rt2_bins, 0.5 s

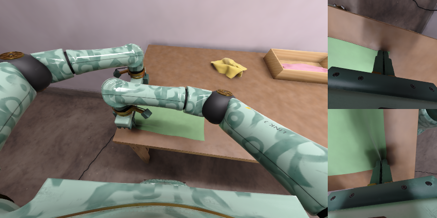R 380 152 14, -1 -1 -100, -100 3 1, 2. L 562 142 14, 1 0 -100, 100 -3 1, 1. Base. Camera 167 4 481, 54 3 -84, 6 -100 0

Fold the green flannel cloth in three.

0 128 128 128 128 128 128 248 125 128 128 129 128 128 249 128 128 128
